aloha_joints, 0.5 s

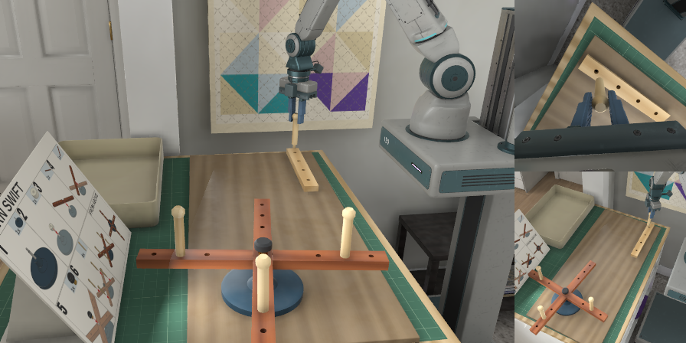R joints 8 31 -32 124 30 33 -102, 398 -238 949, 1 0 -100, -64 77 -1, 23. Torso joints 586. Base. Camera 734 1203 1418, -14 -91 -40, -99 14 1
[0.141, 0.535, -0.565, 2.157, 0.530, 0.578, -1.782, 0.21, 0.586, 0.000, 0.000, 0.000]

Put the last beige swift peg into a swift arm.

[-0.161, 0.466, -0.572, 2.186, 0.456, 0.601, -1.585, 0.19, 0.586, 0.000, 0.000, 0.000]
